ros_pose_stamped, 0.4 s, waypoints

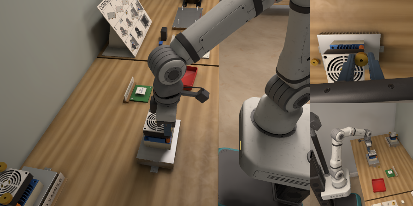R 418 256 143, 0 0 -100, -13 99 0, 23. Camera 324 642 650, 22 -67 -71, -96 -26 -6
pose: {position: {x: 0.4184, y: 0.2561, z: 0.1429}, orientation: {x: 0.067, y: -0.998, z: 0.002, w: 0.001}}
gripper: {position: 0.0233}

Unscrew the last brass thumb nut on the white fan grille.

pose: {position: {x: 0.4193, y: 0.2566, z: 0.1432}, orientation: {x: -0.113, y: -0.994, z: 0.002, w: 0.002}}
gripper: {position: 0.0383}
